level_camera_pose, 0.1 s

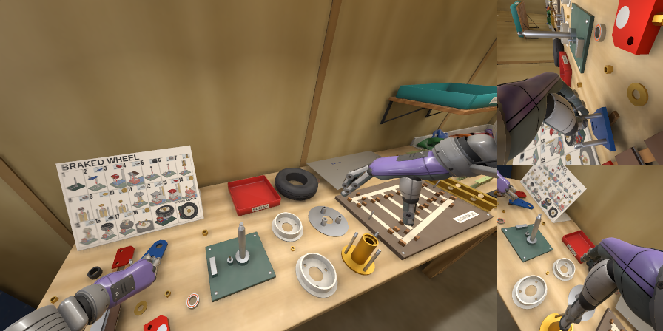R 274 267 259, 0 100 0, -69 0 72, 96, tips 15 -12 123, 21 106 124, 4 106 125, -13 107 122. L -289 491 238, -33 62 71, -91 0 -42, 0, tips 15 -39 123, 23 -55 125, 6 -53 125, -10 -43 56. Base. Head 1 33. Camera 1373, 0 54 84, 100 0 0
R569567315500600500431500572096t500500500i500500500m500500500r500500500 L428623309467562571409500458000t500500500i500500500m500500500r500500500 B500500500 E500500

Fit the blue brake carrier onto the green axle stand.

L428623309467561572409500458000t502482493i498511496m500508495 E501499
